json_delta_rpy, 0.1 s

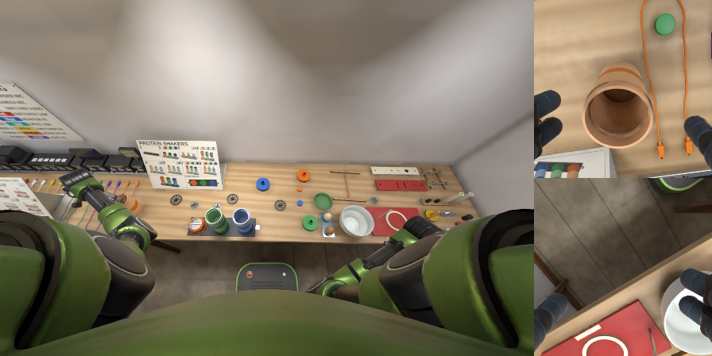R 191 -519 214, 0 0 -100, 48 88 0, 88, tips 0 -53 145, 12 52 147, -12 52 147. L 438 749 182, 0 0 -100, 29 96 -1, 96, tips 0 57 145, 12 -56 147, -12 -55 147. Base. Camera 100 2 968, 50 0 -86, 0 -100 0

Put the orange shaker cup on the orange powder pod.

{"left": {"position": {"x": 8.0, "y": -2.8, "z": -8.1}, "rotation": {"roll": 0.2, "pitch": 0.0, "yaw": 0.3}}}
